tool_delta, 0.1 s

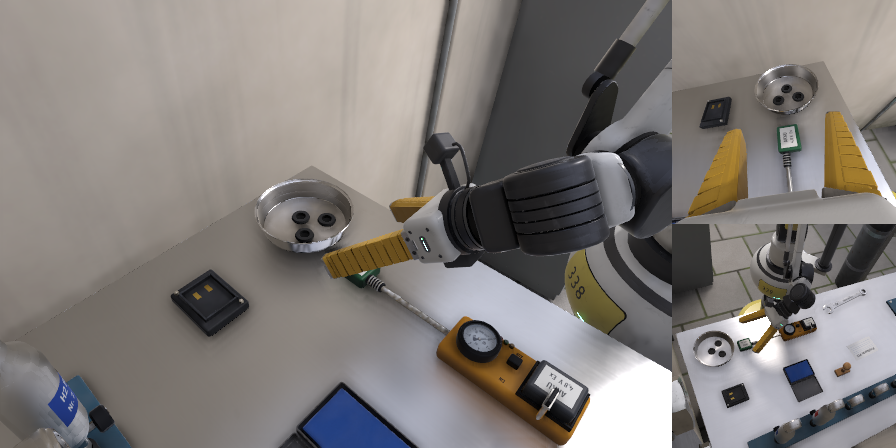R 44 417 429, -57 65 51, 67 1 74, 111. Camera 492, 1 68 74, 100 -2 0

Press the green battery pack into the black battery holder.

R498500502499498500500
